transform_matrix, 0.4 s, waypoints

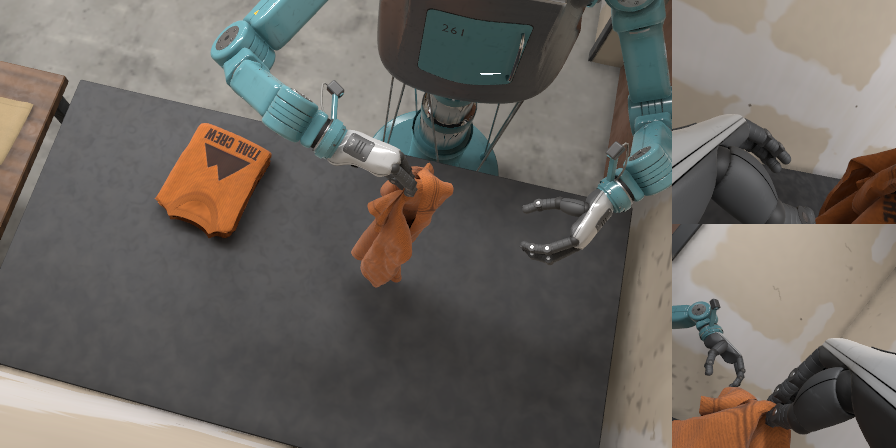R 484 -77 488, 12 58 -81, 31 75 58, 0, tips 13 38 126, 21 51 126, 5 53 127. L 481 148 386, 8 -92 -40, -100 -8 0, 52, tips 15 -13 124, 21 -81 125, 4 -81 125. Base. Camera 901 -85 1528, -30 -8 -95, -21 98 -2
right matrix: -0.945 0.307 0.116 0.484 0.316 0.754 0.576 -0.077 0.089 0.581 -0.809 0.488; gripper: 0.000; thumb: 0.013 0.038 0.126; index: 0.021 0.051 0.126; middle: 0.005 0.053 0.127
left matrix: 0.031 -0.996 0.079 0.481 -0.394 -0.085 -0.915 0.148 0.918 -0.003 -0.396 0.386; gripper: 0.052; thumb: 0.015 -0.013 0.124; index: 0.021 -0.081 0.125; middle: 0.004 -0.081 0.125
base: 0.000 0.000 0.000

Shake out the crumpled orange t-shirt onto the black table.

right matrix: -0.985 0.170 0.036 0.480 0.159 0.798 0.581 -0.073 0.070 0.578 -0.813 0.475; thumb: 0.020 0.080 0.103; index: 0.018 0.024 0.111; middle: 0.005 0.037 0.118
left matrix: 0.033 -0.996 0.079 0.480 -0.414 -0.085 -0.906 0.150 0.910 -0.002 -0.415 0.399; index: 0.021 -0.080 0.125
